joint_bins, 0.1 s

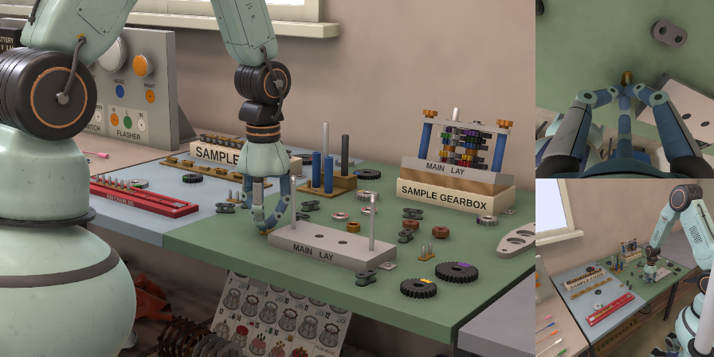R joints 9 26 126 5 19 81, 363 -62 24, 1 0 -100, -8 -100 0, 2, tips 0 -10 146, 7 4 147, -8 4 147. Torso joints 258. Base. Camera -628 -909 480, 73 62 -28, 64 -77 -1

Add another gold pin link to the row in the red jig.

128 126 128 127 129 129 0 128 128 128 128 128 128 128 128 128 128 128 128 128
